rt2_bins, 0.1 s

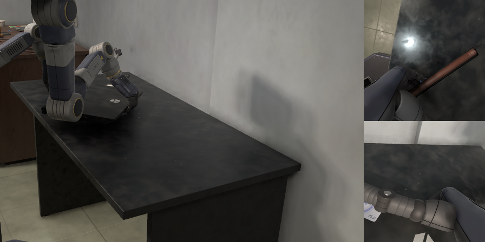R 465 -292 42, 24 19 -95, 1 -98 -19, 38, tips 120 4 50, 20 61 126, 4 53 124, -11 54 121, -26 65 109. L 447 -62 100, 18 -80 -57, -4 -59 81, 96, tips 15 12 123, 21 -100 126, 3 -99 127, -13 -99 124, -28 -104 102. Camera -1059 -835 582, 92 19 -34, 23 -97 5

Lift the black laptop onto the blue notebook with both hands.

0 127 127 128 128 128 128 195 128 128 128 128 128 128 128 128 128 128 128 128 128 128 128 128 127 128 128 128 129 41 128 128 128 128 130 129 128 128 128 128 128 128 128 128 128
